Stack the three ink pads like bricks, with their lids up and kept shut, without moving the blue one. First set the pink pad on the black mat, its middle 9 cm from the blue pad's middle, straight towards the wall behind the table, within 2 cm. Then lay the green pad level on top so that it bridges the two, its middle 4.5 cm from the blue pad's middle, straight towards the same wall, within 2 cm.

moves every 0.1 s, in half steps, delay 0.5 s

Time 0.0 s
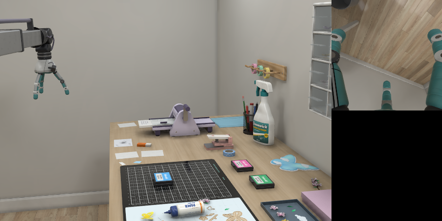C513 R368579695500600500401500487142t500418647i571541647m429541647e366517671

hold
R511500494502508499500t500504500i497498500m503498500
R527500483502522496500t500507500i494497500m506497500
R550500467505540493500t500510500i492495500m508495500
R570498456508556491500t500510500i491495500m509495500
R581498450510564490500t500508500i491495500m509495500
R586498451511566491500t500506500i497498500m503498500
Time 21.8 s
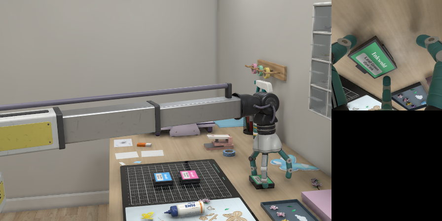C513 R580632565506600494558492419111t500436646i555532647m445532647e552570560

R500506500
R500512500e503512500
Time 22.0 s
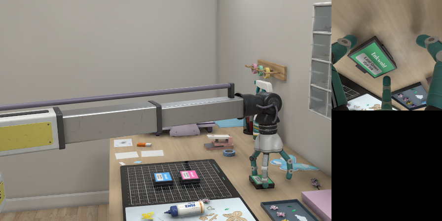C513 R581632565504600493557493418111t500436646i555532647m445532647e555570561

R500512500e503512500
R500506500
Rt500499501
R501502502497498500500
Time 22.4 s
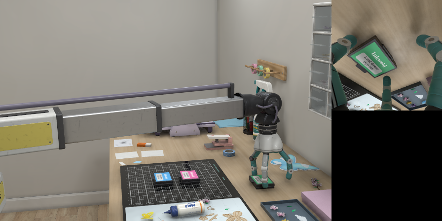C513 R580632565504600493557492418111t500436646i555532647m445532647e555570561

hold
hold
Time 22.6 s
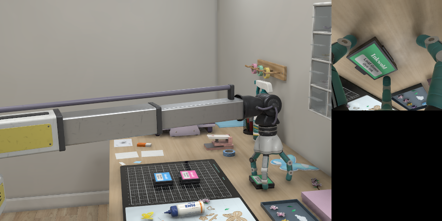C513 R580633565504600493557492418111t500436646i555532647m445532647e554572561

Rt500500501m512493501
Rt500502501m514492501
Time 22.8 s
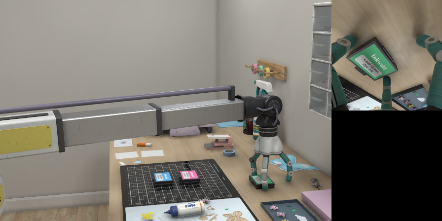C513 R580633565503600495557494418111t500436645i555532647m445532647e555572560

Rt500521501m514492500
Rm514492499
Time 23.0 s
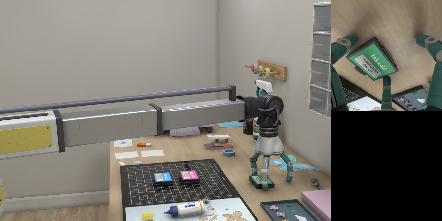C513 R580633565502600496557495418111t500436646i555532647m445532647e556572560

Rm512493499
Rm512491498
